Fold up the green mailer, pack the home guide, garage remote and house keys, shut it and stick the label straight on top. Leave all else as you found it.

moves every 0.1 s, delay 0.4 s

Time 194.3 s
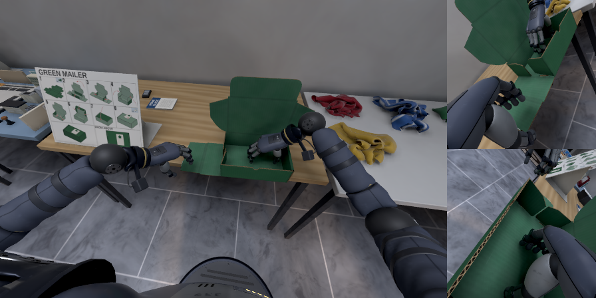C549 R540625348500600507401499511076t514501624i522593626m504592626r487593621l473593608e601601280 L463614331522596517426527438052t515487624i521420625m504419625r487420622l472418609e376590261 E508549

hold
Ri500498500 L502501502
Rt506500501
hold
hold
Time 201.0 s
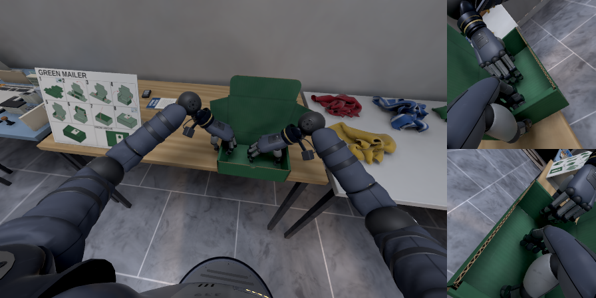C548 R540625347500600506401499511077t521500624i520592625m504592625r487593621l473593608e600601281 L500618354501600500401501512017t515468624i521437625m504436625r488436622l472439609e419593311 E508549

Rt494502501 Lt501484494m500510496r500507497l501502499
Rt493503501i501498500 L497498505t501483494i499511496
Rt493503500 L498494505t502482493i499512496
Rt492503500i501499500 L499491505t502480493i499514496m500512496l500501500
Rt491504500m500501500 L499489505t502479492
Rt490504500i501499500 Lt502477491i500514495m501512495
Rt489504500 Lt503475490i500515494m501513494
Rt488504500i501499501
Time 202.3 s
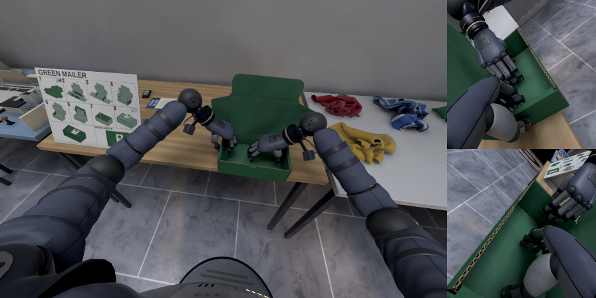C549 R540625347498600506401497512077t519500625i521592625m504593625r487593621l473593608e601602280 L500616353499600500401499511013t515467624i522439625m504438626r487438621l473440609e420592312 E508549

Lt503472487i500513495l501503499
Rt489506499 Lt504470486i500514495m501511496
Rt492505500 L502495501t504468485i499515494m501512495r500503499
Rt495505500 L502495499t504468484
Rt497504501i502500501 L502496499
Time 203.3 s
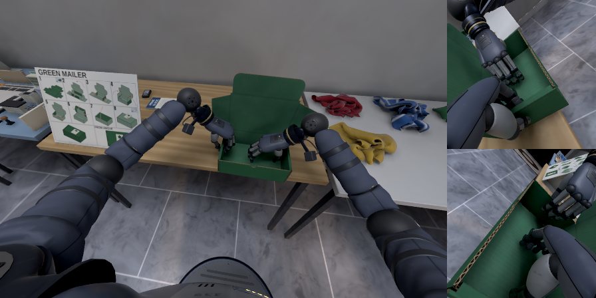C549 R540625347496600507401495512074t506503624i522592625m504592625r487593621l473593608e601602279 L500615353500600500401500511004t515463624i519445624m504444625r488442620l473442609e419592312 E508549

Rt506501501 L502498501
Rt507501501i500501500 L502503501e498498500
Rt509501501 L501509501
Rt510501501 L501513501
Rt512501501 L501516501
Rt513501501i499501499 L501519501
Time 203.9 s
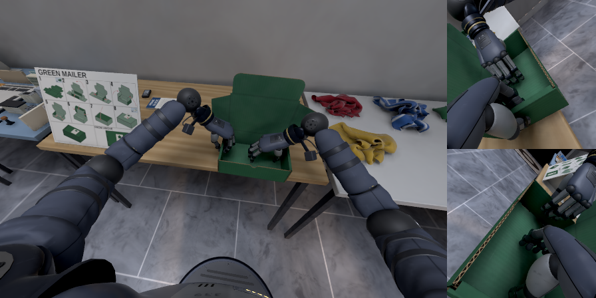C549 R540625347496600507401495511074t507503624i522592626m504592625r487593621l473593608e601602279 L500615353500600500401500511004t515463624i521445624m503444625r488442620l473442609e419592312 E508549

Rt515501501i499501499 L500523501i499514494m502512494r500501500l499502500
Rt516501501 L500524501t505465482i499515493m502509496l500501500
Rt518501501
Rt520501501m500501500
Rt521501500
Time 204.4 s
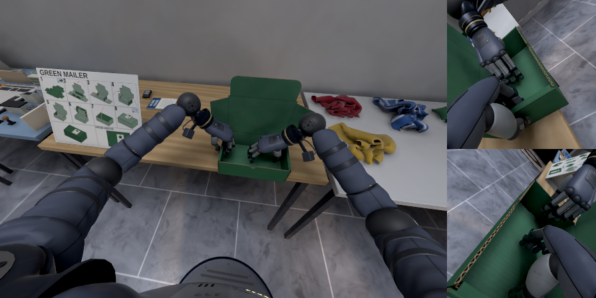C548 R540626348499600508401498510075t507502624i521592625m504592625r487593621l473593608e601602281 L500618354501600502401501511003t515464624i521446624m503445624r488443620l473443609e419593312 E508549

Rt522501500
Rt523501500
R503516499t522499501i499502501m500503501r500502500l499503499 L500521501
R503503499t520498501i499503501 L500513501
R502491500497502503500t518497500m500503500 L499504502
R496489503498508504500t510498500i501500500m500502500 L493503504498499501500
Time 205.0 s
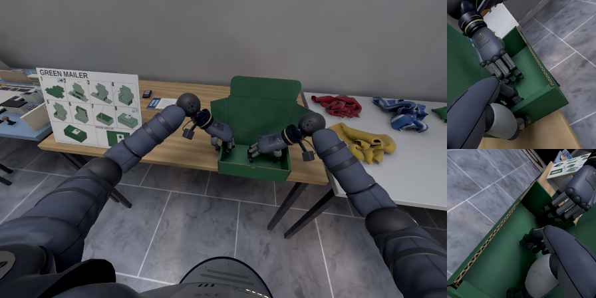C548 R540626348500600508400499510076t512502623i521593625m504592625r487593621l473593608e601602281 L500619354502600502401501511003t515463624i521446624m505445624r488442620l473442609e419593311 E508549

R488491504499514504500t493499500m500500499 L486503506
R484496503499517503500t487499501m500499500 L482503506499498500500
R484499504499518503500t484502500i500497500m500496500r500496500l500496501 L482504506i499518492m500511495r500503499
R484501504499518503500t489510500i500489500m500488500r500488500l500489502 L489504504500499501500
R485501504499517502500i500489500m500488500r500488500l500491502 L495503502
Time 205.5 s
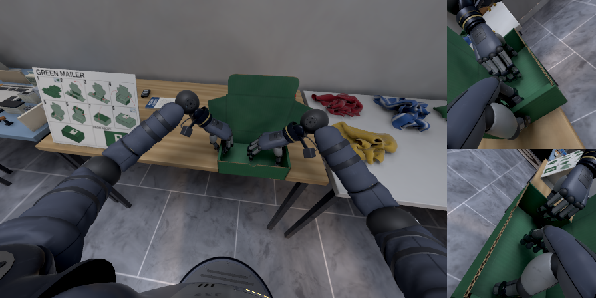C549 R539622347498600504402497517082t533499624i521595626m504596626r487595622l472596607e600601279 L498617354500600501401500510003t516462624i521444624m505444625r488442621l473443609e417592310 E508549

R485500504499517502500t498510500i500489500m500488500r500488500l500492501
R487500504499516502500t499509500i500491500m500495500r500495500l500493500 L499504500
R491500502500510501500t500508500i500495500m500495500r500495500
R497501501t500502500i500496500m500496500l500497500
Rt500502500m500497500r500498500
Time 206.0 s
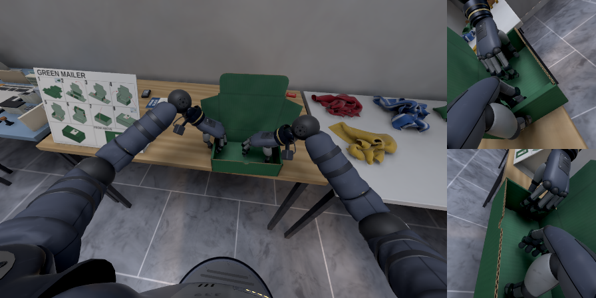C549 R531622349494600503412493548062t515507625i521585626m504584625r487584622l472586609e598605278 L492618356500600501400500508003t517463624i526445624m505444625r487443620l473443609e414591309 E508549

Rt500502500i500497500m500499500 Lt502466482i494518491l501501500
Rt500509498i500495499m500498499
Rt500502500i500500499m500499500
Ri500502500m500501500
R500502501m500501500
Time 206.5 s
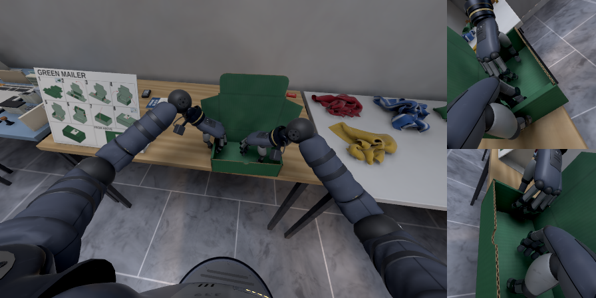C549 R528622350493600504419492558048t515514625i521577626m504577625r487578622l473580609e595607278 L492618356500600501400500508003t517463624i526445624m505444625r487443620l473443609e414591309 E508549

hold
hold
R500501500
hold
B504500498
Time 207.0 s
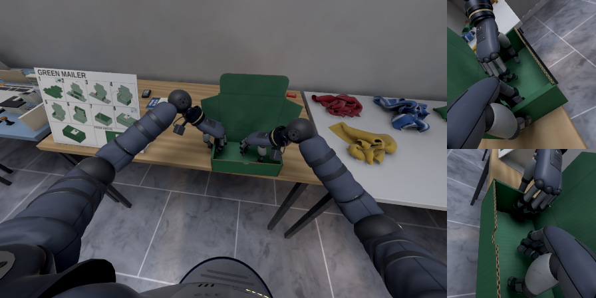C549 R528622350494600504419492558045t515517625i521577625m504577625r487578622l473580609e595607278 L492618356500600501400500509003t516463624i522445624m505444625r487443620l474443609e414591309 E508549

B514500494
B529500487
B543499481
Lt502466483i497519491 B553499476
R502502502 L502503502 B559499475
B560499475
Lt501466482i494519490r501502500l499500500 B555499476
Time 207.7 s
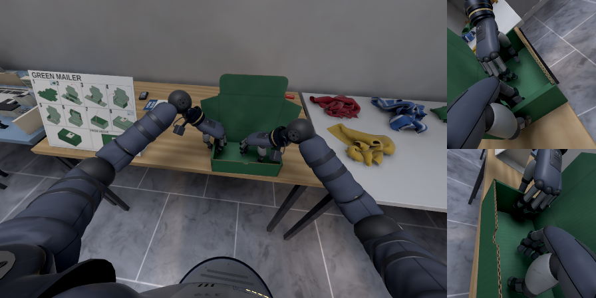C548 R528622350494600505419492558045t515517625i521577625m504577625r487578622l473580609e596607279 L492618357500600501400500509003t516463624i522444624m505444625r487443620l474443609e414592310 E508549

B547499479
L500503499 B535499484
R499499499 L499503499t502466482i498518491r500503499l499501500 B520500491
hold
hold
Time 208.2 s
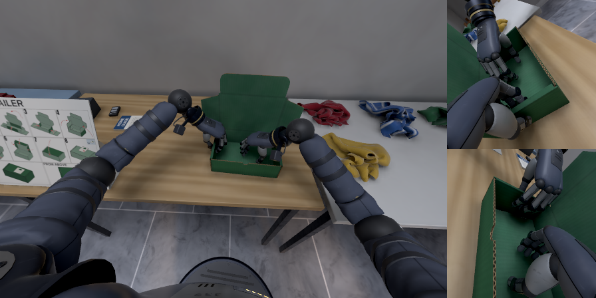C549 R528623349494600504419492558045t515517625i521577625m504577625r487578622l473580609e596607277 L493618356500600500400500508003t517464624i525446624m505445625r488443620l474443609e414591308 E508549

Li492520489l500501500
hold
L500503501499500500500l501502499
Li497519491l502503499
hold
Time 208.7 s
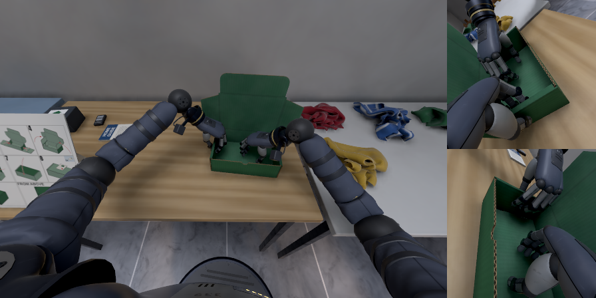C549 R528622350493600504419492558045t515517625i521577625m504577625r487578622l473580609e596607278 L492618356500600501400500508003t517464624i529447624m505445625r488444621l473443609e414591309 E508549

L500503500i499518492l502501500
Li501516493r501503499
hold
L500500500
hold
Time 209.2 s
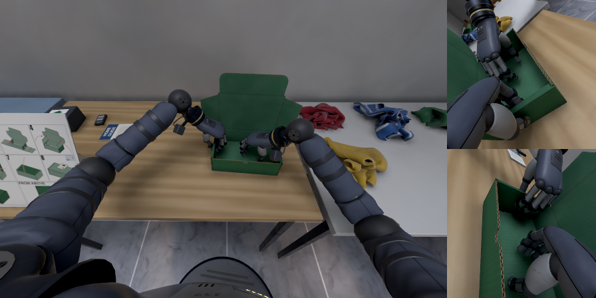C549 R528622350494600504419492558045t515517625i521577625m504577625r487578622l473580609e596607278 L492618356500600500400500508003t514463624i519445624m505445625r488444621l472444609e414591309 E508549

Lt505466483l500501499
hold
Lt505469486m500510495l499501500
Lt502485495i501507497m500505498r500501500l500500501
Lt500501500i500499500m500499500r500499500
Lt500502500i500498500m500498500r500498500l500498500
Lt500503500i499497500m500497500r500497500l501497500
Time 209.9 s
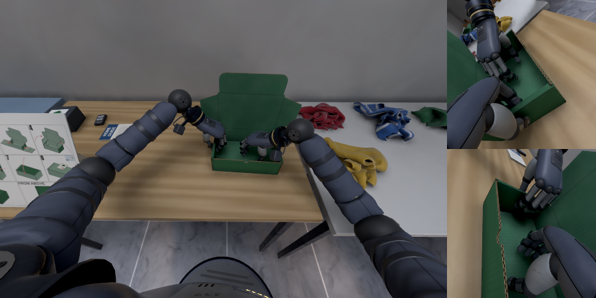C549 R528622350494600504419492558045t515517625i521577625m504577625r487578622l473580609e596607277 L492618356500600500400500508004t514463624i518445624m505444625r488444621l473444609e414591309 E508549

Lt500503500i499496500m500496500r500496500l500495500
Lt500509500i500489501m500490500r500490500l500489500
Lt501510500r500490500l500491500
Lt501507500m500492500l500492500
Li501497500m499496500l500494500
Li503499500r499498500
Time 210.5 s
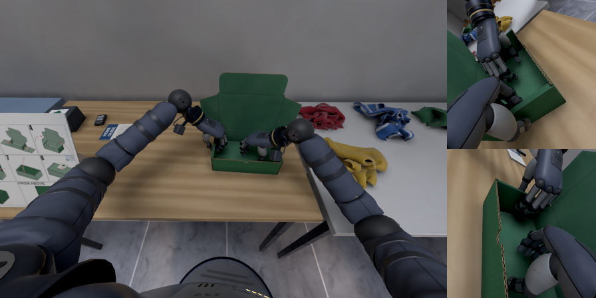C549 R528622350494600504419492558045t515517625i521577625m504577625r487578622l473580609e596607277 L492618356500600500400500508012t514467624i518440624m505440625r488440621l473440610e414591309 E508549

hold
Lt501502500i502498500m500499500r499498500l499498500
L500491500t501508500i500492500m500493500r500492500l499492500
L499479499i500492500m500493500
R487499505499502498500 L499470498
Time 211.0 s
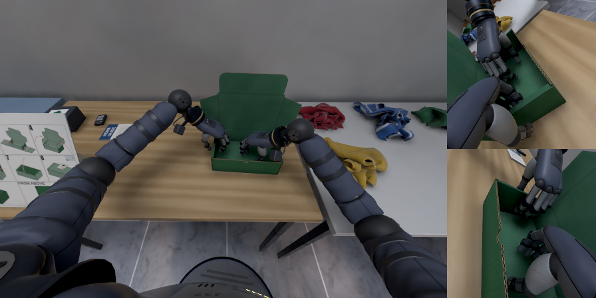C549 R528622350494600504419492558045t515517625i521577625m504577625r487578622l473580609e596607277 L492618356500600500400500508030t514476624i520431625m504430625r488430621l473428610e414591309 E508549

R470499513497504496500 L499468497t500501500i500499500m500499500r500499500l500499500
R458498518496505494500 L486470497500498500500t500508500i500492500m500492500r500492500l500492500
R456499519496505494500 L468474498499494501500t500516500i500484500m500484500r500484500l500486498
R469503513497503496500 L455476498499490502500t500522500i500478500m500479500r500480500l501483496
R487510505499501498500 L450480497500488503500t500517500m500483500r500484500
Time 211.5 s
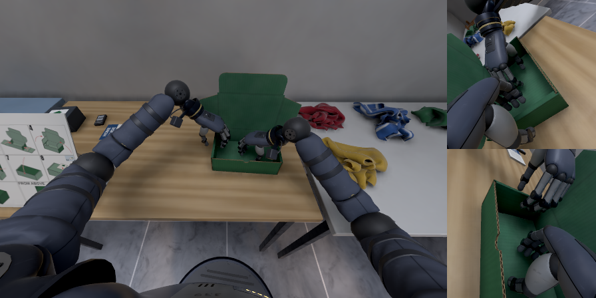C549 R524622351495600503420494560045t515517625i521577625m504577625r487578622l473580609e594606279 L492609355500600500400500508045t515483624i521423625m504423625r487422621l472420610e414589311 E508549

R499515501 L449482497500488503500l500493497
R501517500 L450483500500487502500
R501515499 L463486515500486500500
L482491535500485498500
Rm500500501 L499495550500484497500
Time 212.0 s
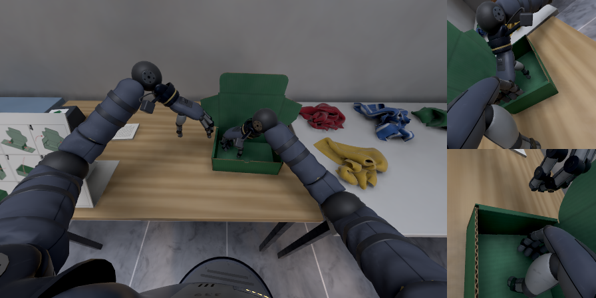C549 R510625357503600497423504564045t515517625i521577625m504577625r487578622l473580609e579603290 L473596354497600500400497493089t515505624i521401625m504402626r487401622l473403606e402582307 E508549

L509497555501485497500
Rt501500499i500503501m500501501 L519500550502488495500
L529504541503492493500
L540510527504497492500
R503514499i500504501 L548514513505503491500
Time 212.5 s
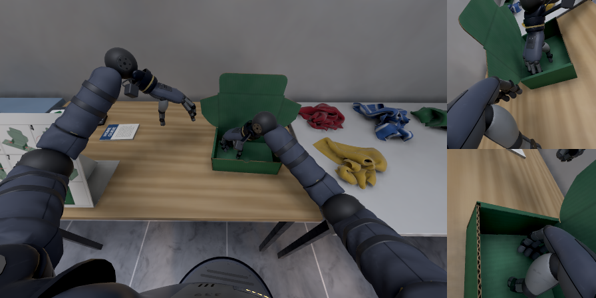C549 R509625358501600499423501564044t514516625i521575625m504577625r487578622l473580609e578604290 L460590369500600500406500467091t515507624i521400625m504400625r487400621l472401605e396578305 E508549

Ri500505501 L531513497504505493500
Rm500502501 L501507485502504496500e486509488
Rt500500501i500505501 L481503479502506496500
Ri500506501 L478504478501510495500
L486507482501514494500
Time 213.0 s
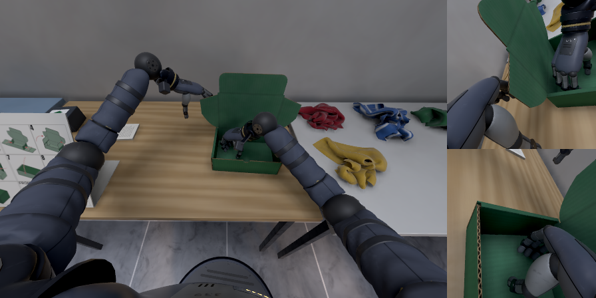C549 R509625358500600500423500564044t515516624i521575625m504576625r487578622l473580609e578604290 L479593383513599505409514461091t515506624i521400625m504400625r487399621l472400605e410581313 E508549

L496508486501516494500
Ri500507502m500502502 L504508488501517494500
L511506487500518496500
L517505484499518497500
Ri500509501m500503501 L522505479499518498500
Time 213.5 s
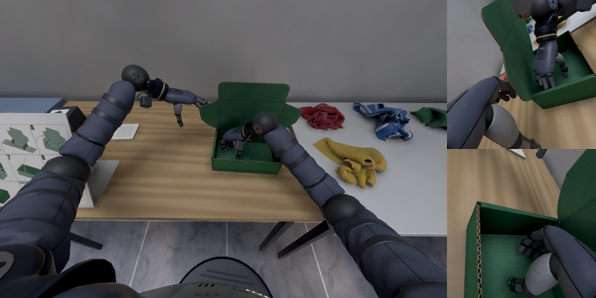C549 R509625358501600500423501564044t515517624i521575625m504577625r487578622l473580609e579604290 L472595372523597506405523477092t515506624i520399625m504400625r487399621l472400605e402586306 E508549

L526505478499513496500i506496500
Rm499504501 L529503482499506492500
Ri500510501 L522502489499502493500i500499500m501497499
Ri500510500 Li499500500l500498499
L494497497500500503500
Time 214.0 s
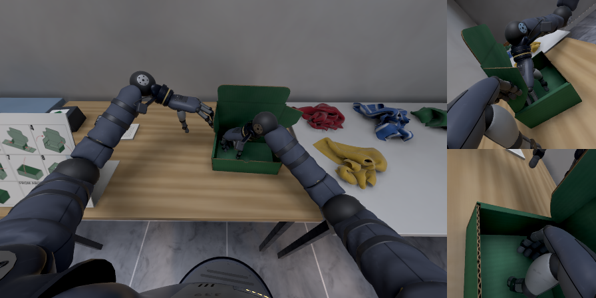C549 R509625358500600500423500564044t515517625i521575626m504576626r487578622l473580609e579604290 L480598363530595498405530506089t515506624i520401626m503403626r487399621l472400605e406589306 E508549

Ri501510500 L478491493500498509500l499496498
Ri501510500 L468486490500497512500
L465485489500497513500l500499500
L466485489500497513500
Rm500503501 L466485489500497513500
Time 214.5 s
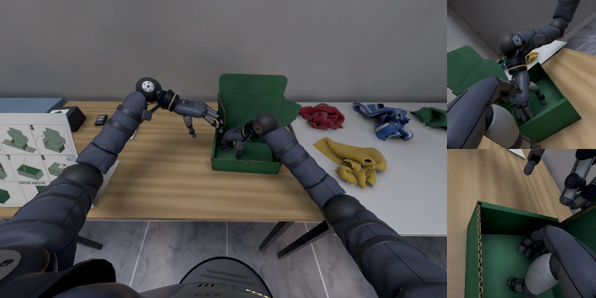C549 R509625358500600500423500564045t515517625i521576625m504577625r487578622l473580609e579604290 L484597357534594497406534508092t515506624i521400626m504400625r487400622l472401605e407593305 E508549

Rt499499500 L476490493500498509500
Ri500505501 L489497499
Rt499499499i500504501
hold
Ri500503501
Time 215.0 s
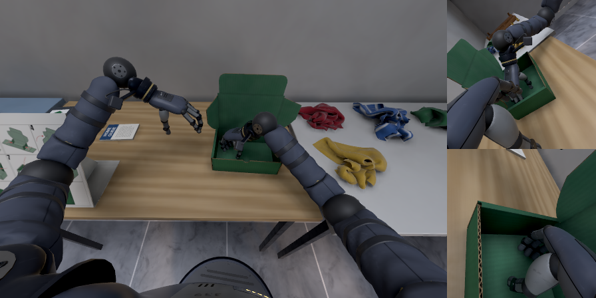C549 R509625358501600500423501564047t515517625i521580625m504577625r487578622l473580609e579604290 L465588351512599500401512502092t515506624i521400626m504400625r487400621l472399604e395583302 E508549

Rm500503501 Ll500501500
Rt500500501i500502501
L499501502
Ri500502501 Ll500501501
Ri500501500
Rt501500500
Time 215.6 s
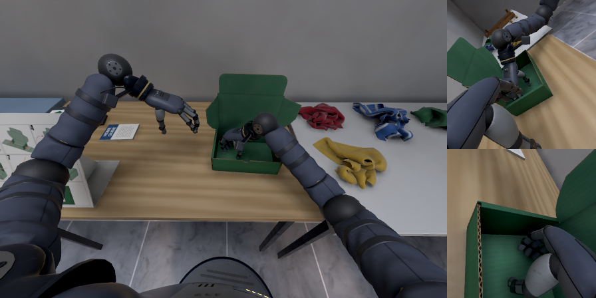C549 R509625358500600500423500564047t514516624i521579626m504577625r487578622l473580609e579604290 L464588350511599500401511502092t515506624i521400626m504400625r487400621l472400604e394582301 E508549

Ll500499500
R502511499t501501500i499500500 L503503500500498500500t500493500i500505499m500507500r500506500l500503502
R503501499 L511508493500493499500t500487500i500511499m500513500r500512500l500510504
R502490500i499499500 L518513486500489498500t500488500i500511500m500513501r500512500l500510504e490506487
R502480500i500498500 L522514482500487498500t500488500i500513500m500512500r500512500l501508502
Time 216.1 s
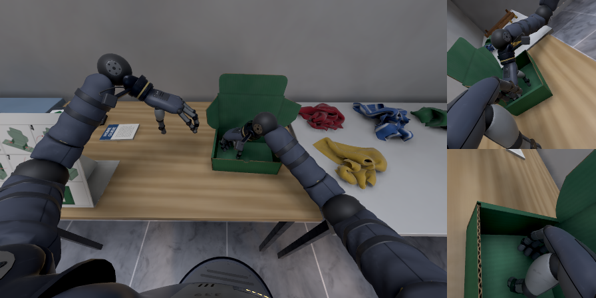C549 R509625358500600500423500564047t514516624i521579625m504578625r487578622l473580609e579604290 L464588350511599500401511502092t515506624i521400626m504400625r487400621l472401605e394582301 E508549

R502471496500500500500t500493500i500505500m500505500r500507500l500507500 L519511483500488498500t500488500i500513500m500512500r500512500l501507501
R508464484502497503500t500484500i501514500m500513499r500515500l500511499 L511506489500493498500t500493500i500504500m500501500r500506500l500505500
R516460475504493505500t500478500i500518500m500519499r500520500l500516497 Lt500501500i500501500m500501500r500501500l500504500
R525464473504490506500i500514500r500516500 L501500500t500497500i500503500m500503500r500503500l500504500
R533470476503489506500i500509500 Lt500487498i500509499m500506499l500504500
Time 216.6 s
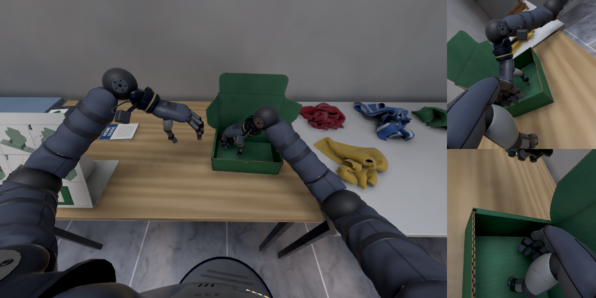C549 R510619357502600498423503564047t515517625i521579625m504580626r487578622l473580609e579602291 L472592344513599502402513486061t515491624i521415625m504415625r487414622l473412609e391584296 E508549

R544481483502487504500l500504498 Lt499500500i500501500m500501500r500501500l500500499
R552491489501485503500 Lt500496500i500503500m500502500r500501500l500501500
R555496492501484503500 Lt500504501i500499501
R555497492501484503500 L506502500500499500500m500502500
R554496492500484502500 L523504500500496501500i500499500
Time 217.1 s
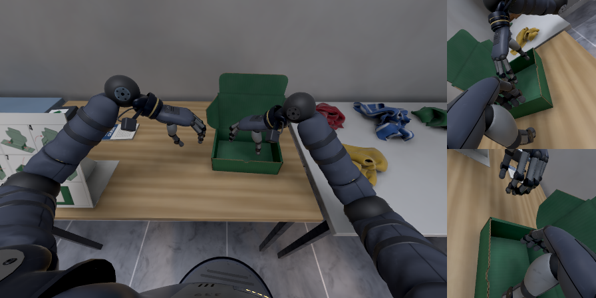C549 R521601346493600504415492552090t515494625i521600626m504599625r487600622l472597606e590600288 L473593342514599502403514482042t515480624i521424625m504422625r487422622l473420609e390585294 E508549

R553495494500486503500 L540506500500493501500
R551493498501492505500 L548508500500492501500
R549494502501496506500 L549508500500492501500
R549497504501498507500 L548507499500492501500
R550501504502498508500 L547507499500492501500
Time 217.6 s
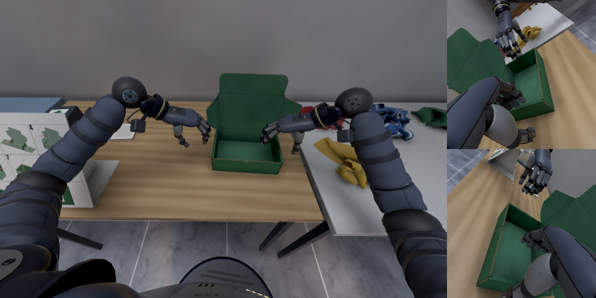C549 R550598342487599503404487525091t515494625i521600626m504600625r487600622l473598606e607597278 L480594342513599503403513478045t515483625i521423626m504423625r487422622l473420609e392586296 E508549

R552504504502498508500 L547508500500492501500
R549503509501500507500 L548509501500492501500
R536500523501505506500 L546511505500491500500
R521498536501510505500 L543514510500490500500
R507496545501514503500 L540517515500489500500
